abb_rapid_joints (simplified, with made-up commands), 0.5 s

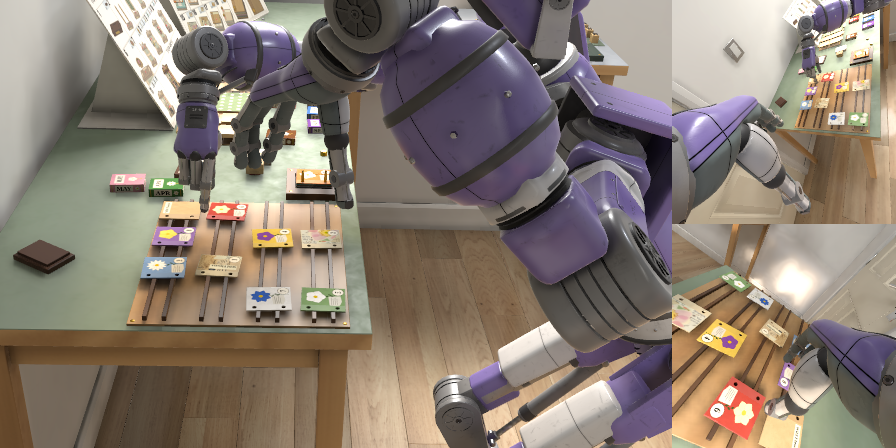R joints 105 37 -61 78 102 -81 -53, 571 -110 64, -1 2 -100, 0 100 2, 40, tips 15 9 124, 15 85 126, 6 43 74, -10 40 66. L joints 139 77 -58 97 116 -100 -15, 421 340 323, 0 -1 -100, -67 75 0, 96, tips 15 12 123, 21 -106 124, 4 -106 125, -13 -107 122. Torso joints 307. Base. Camera 417 1060 676, -4 -87 -49, -100 2 4
T_ROB_R: MoveAbsJ [105.4,36.7,-60.6,78.2,102.1,-81.3,-53.2], v10, fine, tool0;
T_ROB_R: g_MoveTo 40.3;
T_ROB_R: Set_thumb [15.3,8.8,124.5];
T_ROB_R: Set_index [15.2,84.7,125.5];
T_ROB_R: Set_middle [6.2,43.4,73.7];
T_ROB_R: Set_ring [-9.9,40.2,65.7];
T_ROB_L: MoveAbsJ [139.0,77.1,-58.0,97.3,115.8,-100.1,-15.1], v10, fine, tool0;
T_ROB_L: g_MoveTo 96.0;
T_ROB_L: Set_thumb [15.1,12.0,123.1];
T_ROB_L: Set_index [21.1,-105.7,124.2];
T_ROB_L: Set_middle [4.0,-106.2,125.3];
T_ROB_L: Set_ring [-12.5,-106.9,121.5];
Set_torso [307.3];
Set_base [0.0,0.0,0.0];

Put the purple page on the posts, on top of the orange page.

T_ROB_R: MoveAbsJ [108.7,24.5,-63.9,60.4,100.8,-80.0,-60.3], v150, fine, tool0;
T_ROB_R: g_MoveTo 39.9;
T_ROB_R: Set_thumb [15.3,8.6,124.5];
T_ROB_R: Set_index [15.2,84.5,125.5];
T_ROB_R: Set_middle [6.2,43.5,73.2];
T_ROB_R: Set_ring [-9.9,40.1,65.4];
T_ROB_L: MoveAbsJ [139.0,77.2,-58.0,97.3,115.9,-100.1,-15.1], v10, fine, tool0;
Set_base [0.0,-0.1,0.0];
